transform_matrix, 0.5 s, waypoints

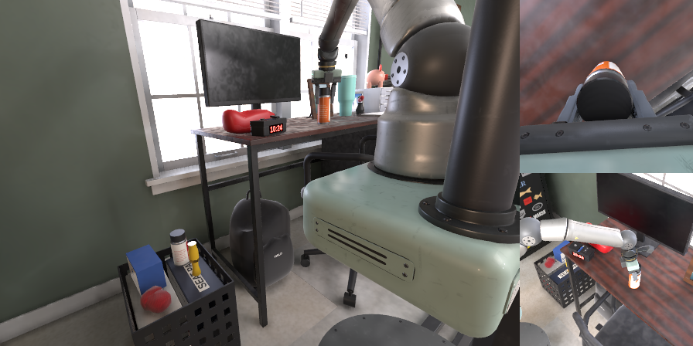R 579 -390 858, 16 -11 -98, -58 -81 0, 51. Base. Camera -128 449 872, 79 -54 -29, -58 -81 -6
matrix: 0.799 -0.581 0.156 0.579 -0.570 -0.814 -0.110 -0.390 0.191 -0.001 -0.982 0.858; gripper: 0.051
base: 0.000 0.000 0.000

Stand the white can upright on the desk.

matrix: 0.799 -0.586 0.139 0.579 -0.576 -0.811 -0.106 -0.390 0.175 0.004 -0.985 0.849; gripper: 0.104
